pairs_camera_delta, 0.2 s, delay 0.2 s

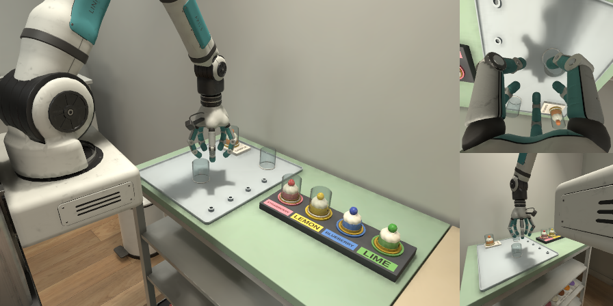R -53 -5 1042, 0 89 45, -5 -45 89, 65, tips 0 -41 146, 39 -13 146, 24 33 147, -24 33 147, -39 -13 147. Base. Camera 581, 0 -89 -45

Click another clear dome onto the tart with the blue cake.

position x=-39 y=+5 z=+25 rotation rx=+0.2 ry=-0.2 rz=+0.3 grip=-1 thumb thumb_x=+0 thumb_y=+0 thumb_z=+0 index index_x=+0 index_y=+0 index_z=+1 middle middle_x=+0 middle_y=+0 middle_z=+0 ring ring_x=+0 ring_y=+0 ring_z=+0 little little_x=+0 little_y=+0 little_z=+0
